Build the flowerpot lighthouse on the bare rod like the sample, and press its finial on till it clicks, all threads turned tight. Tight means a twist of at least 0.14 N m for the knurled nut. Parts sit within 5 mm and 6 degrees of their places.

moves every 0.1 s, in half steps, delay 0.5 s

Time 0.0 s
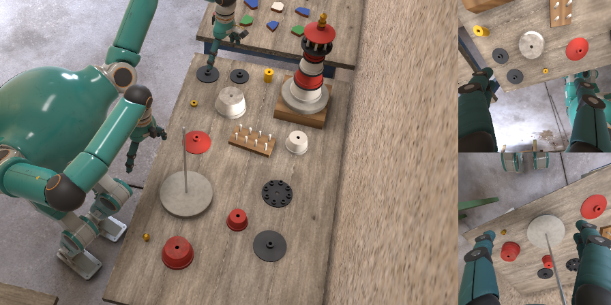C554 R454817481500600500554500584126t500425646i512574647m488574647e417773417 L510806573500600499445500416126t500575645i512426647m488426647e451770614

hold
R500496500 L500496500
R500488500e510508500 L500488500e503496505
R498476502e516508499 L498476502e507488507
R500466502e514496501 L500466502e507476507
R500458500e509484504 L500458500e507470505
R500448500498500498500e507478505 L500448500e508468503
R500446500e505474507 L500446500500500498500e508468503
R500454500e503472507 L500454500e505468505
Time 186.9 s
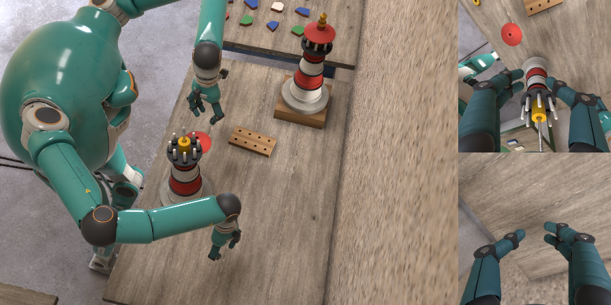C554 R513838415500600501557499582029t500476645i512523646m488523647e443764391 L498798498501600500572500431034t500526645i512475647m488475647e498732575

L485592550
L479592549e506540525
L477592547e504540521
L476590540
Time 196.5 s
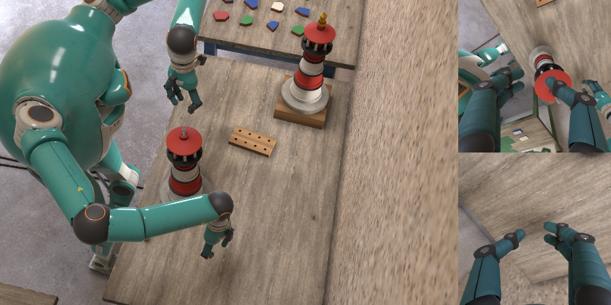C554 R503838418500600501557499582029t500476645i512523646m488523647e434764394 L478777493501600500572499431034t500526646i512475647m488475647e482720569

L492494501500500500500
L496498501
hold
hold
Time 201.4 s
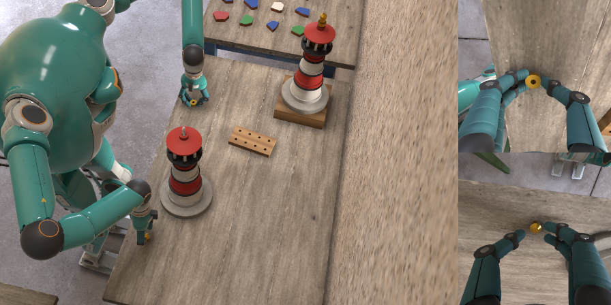C554 R455859436500600500505500600029t500476645i512523646m488523647e411768384 L486866571501600500597499476017t500517645i512483647m488484647e474761629

L525424442500476500500
L526424434500472500500
L523424431500472500500
L521426431500472500500e526466448
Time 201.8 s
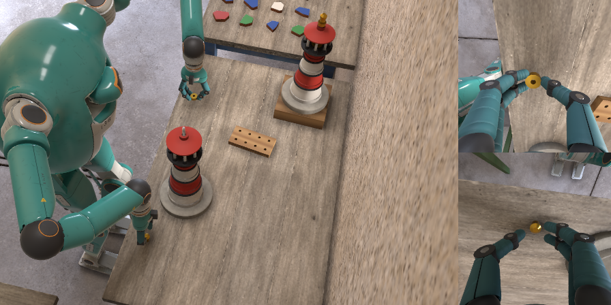C554 R455859436500600500505500600029t500476645i512523646m488523647e411768384 L487854569501600500598499479017t500517645i512483647m488484647e472754630

L517428428500472500500e525464443
L515428428500472500500e523468441
L514428425500472500500e519466440
L510430425500472500500
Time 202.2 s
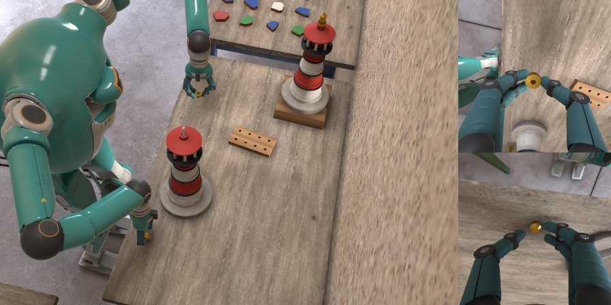C554 R455859436500600500505500600029t500476645i512523646m488523647e411768384 L492838556500600500600500498017t500517645i512483647m488484647e477748622

L506428424500474500500
L501432425500474500500
L499430425500472500500
L498430422498472500500
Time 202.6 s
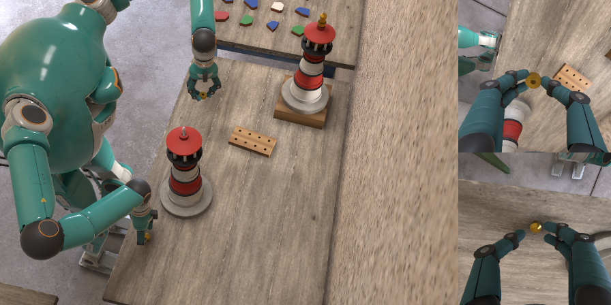C554 R455859436500600500505500600029t500476645i512523646m488523647e411768384 L496822540500600500598500519017t500517645i512483647m488484647e482740609

L494432422498472500500
L492432421500472500500
L488434423500474500500
L484436422500474500500
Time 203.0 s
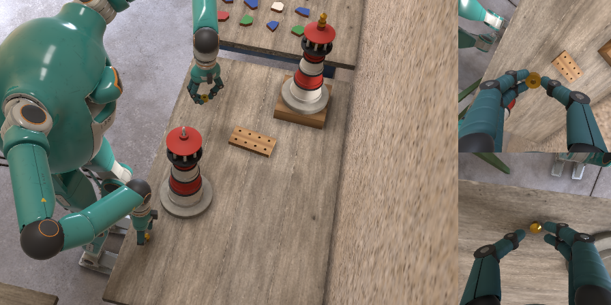C554 R455859436499600500505500600029t500476645i512523646m488523647e411768384 L497807524500600500592499539017t500517645i512483647m488484647e484733595

L482436421500472500500e477464423
L478438421500472500500
L472442420498472500500
L468450421498474500500
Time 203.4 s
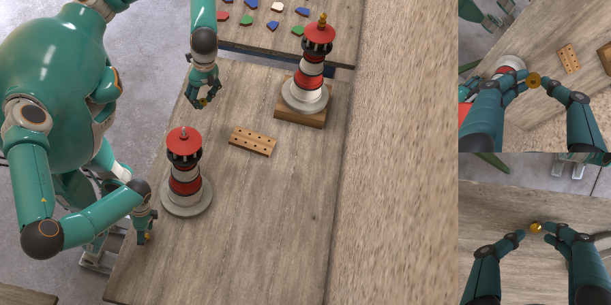C554 R455859436500600500505500600029t500476645i512523646m488523647e411768384 L495792507500600500582500558017t500517645i512483647m488484647e483726579

L467462427500476500500
L472488444500484500500
L480508464500492498500
L491510484
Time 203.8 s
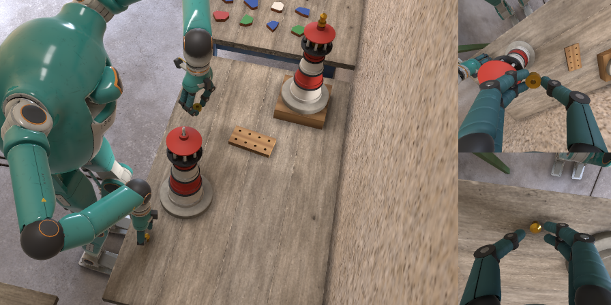C554 R455859436500600500505500600029t500476645i512523646m488523647e411768384 L490778489500600500568500574017t500517645i512483647m488484647e478719562

L499504496498498500500
hold
hold
hold
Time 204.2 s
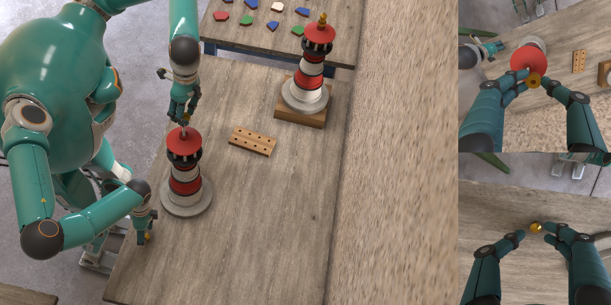C554 R455859436500600500505500600029t500476645i512523646m488523647e411768384 L484772475500600500556500583017t500517645i512483647m488484647e473718549

L500504500
L502508502498500502500
L504510503
L502510502498502502500
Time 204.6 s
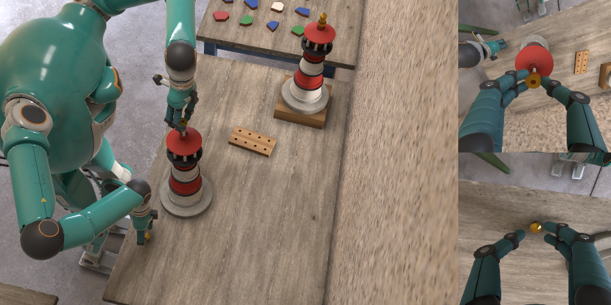C554 R455859436500600500505500600029t500476645i512523646m488523647e411768384 L483773474501600500555500584017t500517645i512483647m488484647e473718549

L500512500
L500512500500500500500
L500512500
L500512500
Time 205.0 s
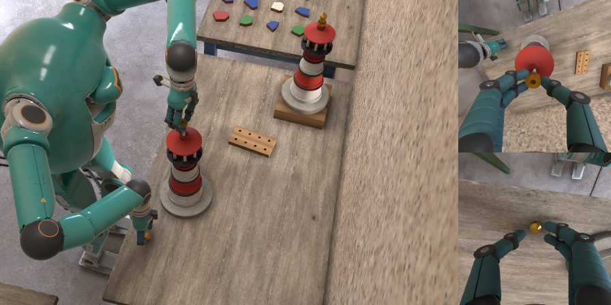C554 R455859436500600500505500600029t500476645i512523646m488523647e411768384 L484775474500600499555501584017t500517645i512483647m488484647e474719550

L500512500
L500512500
L500510500
L500510500
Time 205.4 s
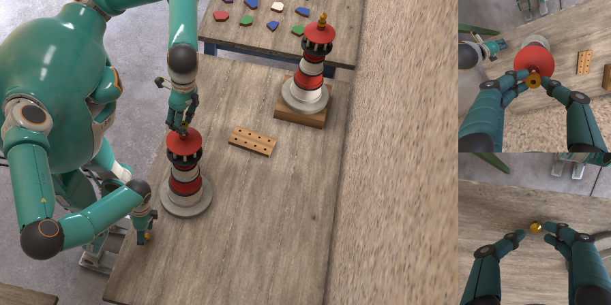C554 R455859436500600500505500600029t500476645i512523646m488523647e411768384 L484777474500600498555502583017t500517645i512483647m488484647e475720550

L500510500
L500508500
L500506500
L500504500
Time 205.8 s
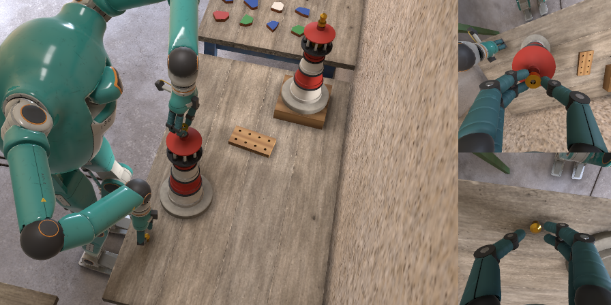C554 R455859436500600500505500600029t500476645i512523646m488523647e411768384 L484780474500600498555502583017t500517645i512483647m488484647e475721550

L500504500
L500504500t500489496i500510496m500510496
L500504500
hold
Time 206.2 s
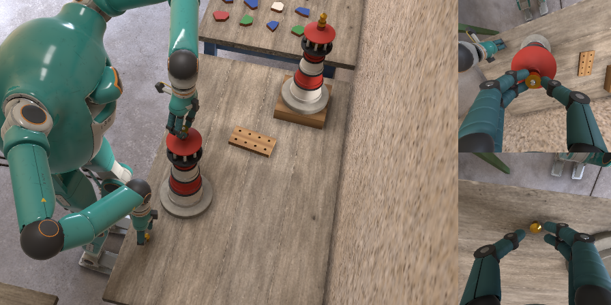C554 R455859436500600500505500600029t500476645i512523646m488523647e411768384 L484782474500600498555502583017t500517645i512483647m488484647e476721550

L500500500
hold
hold
hold
hold
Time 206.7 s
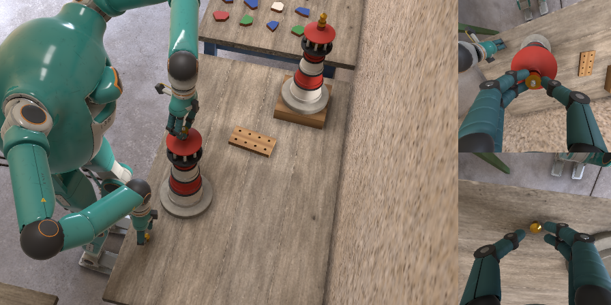C554 R455859436500600500505500600029t500476645i512523646m488523647e411768384 L484782474500600498555502583017t500517645i512483646m488484647e476721550

hold
L500500500500506500500
L500500500500518500500
L502500500500552500500
L502500498498588500500
L502500498498604498500
L500500498498608498500
L500500498498608498500
L500500498498608498500
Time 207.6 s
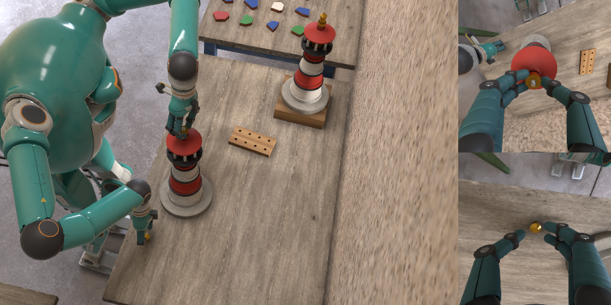C554 R455859436500600500505500600029t500476645i512523646m488523647e411768384 L484782474500600498564501577017t500517645i512483646m488484647e477723550

L500500498498608498500
L500500498500606498500
L498500498500608498500
L498500498498608498500
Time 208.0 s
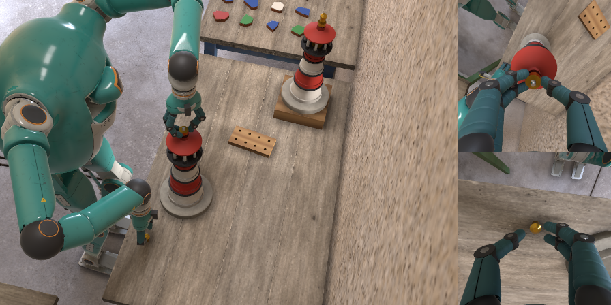C554 R455859436500600500505500600029t500476645i512523646m488523647e411768384 L484782474499600498599501510017t500517645i512483646m488484647e480728550

L498500500498608500500
L498500500498608498500
L498500500498608498500
L498500500498608498500
